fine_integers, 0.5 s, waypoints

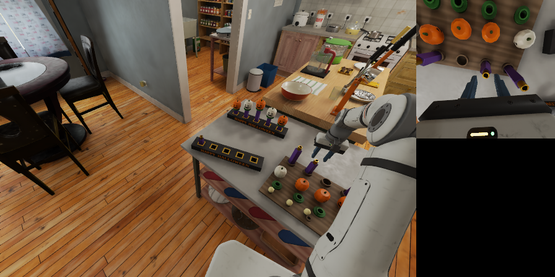R 662 -55 146, 0 0 -100, 0 100 0, 38. Base. Camera -3 188 745, 63 33 -71, 46 -89 0
66234,-5455,14573,-19,31388,77,3841,0,0,0

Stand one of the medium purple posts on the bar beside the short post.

66127,-5299,12154,-9135,29995,-12,3841,-2,0,6
